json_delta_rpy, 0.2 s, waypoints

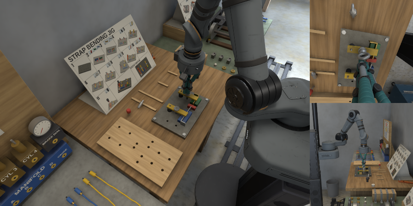R 399 -117 93, -1 0 -100, -76 -65 0, 2. Base. Camera 298 487 741, 25 -58 -77, -93 -37 -2

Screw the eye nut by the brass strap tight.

{"arm": {"position": {"x": 1.8, "y": -9.1, "z": 26.1}, "rotation": {"roll": -0.1, "pitch": -0.1, "yaw": 0.1}, "grip": 0.25}, "base": {"forward": 0.1, "left": 0.2, "turn_left": 0.0}}
